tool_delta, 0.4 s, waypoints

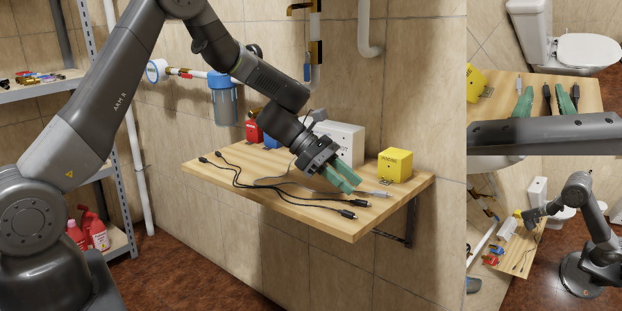R 224 398 788, 67 57 -47, -59 2 -81, 36. Base. Camera 445, -3 37 93, 100 8 0

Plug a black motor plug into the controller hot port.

R487504528507498493500 B500500500
